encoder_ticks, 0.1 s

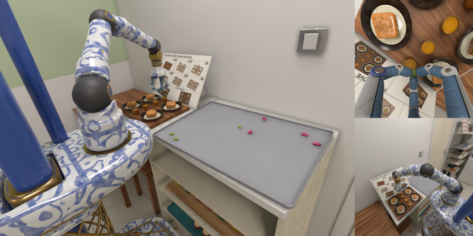R joints -56 50 -36 80 31 60 -89, 516 309 94, 0 0 -100, -23 97 0, 9, tips 0 -12 132, 11 6 132, -11 6 132. Torso joints 586. Base. Camera -91 -594 460, 55 70 -46, 75 -65 -11
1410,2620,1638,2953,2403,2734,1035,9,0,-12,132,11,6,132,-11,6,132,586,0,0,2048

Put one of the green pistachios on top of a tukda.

1380,2679,1645,2842,2417,2779,1177,0,0,-9,130,7,2,129,-6,4,128,586,0,0,2048
